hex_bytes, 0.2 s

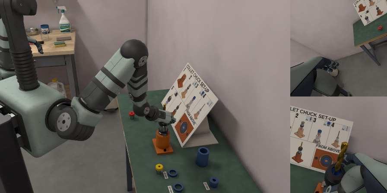R 89 733 1011, 2 82 57, 100 1 -4, 58, tips 12 4 105, 20 74 106, 5 74 106, -9 34 54. L -567 523 1285, 0 100 0, -63 0 -77, 81, tips 13 10 103, 18 -89 104, 3 -89 105, -11 -90 102. Base. Camera 895, 0 51 86, 100 -1 0

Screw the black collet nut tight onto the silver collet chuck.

7FA80B7FB9718055CA49A8008008008008008008008008008008008008068027FE800800800000800800800800800800800800800800800800800800800
